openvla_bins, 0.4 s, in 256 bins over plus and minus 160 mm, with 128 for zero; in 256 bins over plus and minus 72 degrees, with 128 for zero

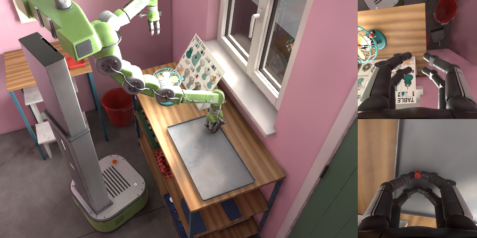R 200 56 1943, 0 67 74, -80 44 -40, 8, tips 18 -11 147, 18 13 146, -18 6 145, -18 -5 145. L -154 -550 2079, 0 68 74, -26 -71 65, 23, tips 18 19 146, 18 -20 147, -18 -20 146, -18 19 146. Base. Camera 1486, 0 -68 -74

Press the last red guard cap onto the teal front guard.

121 100 116 127 136 136 0 128 128 128 128 128 128 128 128 128 128 128 128 128 128 128 128 128 128 46 128 128 128 128 128 128 128 128 128 128 128 128 128 128 128
